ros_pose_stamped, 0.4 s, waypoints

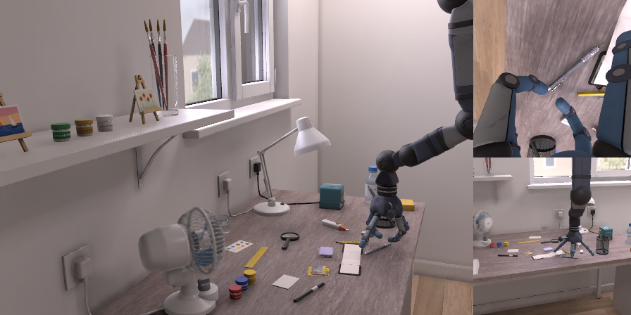R 116 129 24, -1 1 -100, 83 56 0, 22, tips 0 -19 133, 112 0 132, 0 19 133, -114 0 129. Base. Camera -1269 662 599, 98 -5 -20, -6 -100 -3
pose: {position: {x: 0.1163, y: 0.1290, z: 0.0242}, orientation: {x: -0.472, y: -0.882, z: -0.001, w: 0.006}}
gripper: {position: 0.0224}
thumb: {thumb_x: 0.0000, thumb_y: -0.0195, thumb_z: 0.1325}
index: {index_x: 0.1117, index_y: 0.0003, index_z: 0.1318}
middle: {middle_x: 0.0001, middle_y: 0.0189, middle_z: 0.1326}
ring: {ring_x: -0.1143, ring_y: 0.0000, ring_z: 0.1290}
base: {forward: 0.0000, left: 0.0000, turn_left: 0.000}

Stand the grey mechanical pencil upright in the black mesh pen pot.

pose: {position: {x: 0.1162, y: 0.1294, z: -0.0047}, orientation: {x: -0.472, y: -0.882, z: -0.004, w: 0.006}}
gripper: {position: 0.0219}
thumb: {thumb_x: 0.0000, thumb_y: -0.0194, thumb_z: 0.1325}
index: {index_x: 0.1145, index_y: 0.0003, index_z: 0.1288}
middle: {middle_x: 0.0001, middle_y: 0.0191, middle_z: 0.1325}
ring: {ring_x: -0.1144, ring_y: 0.0000, ring_z: 0.1289}
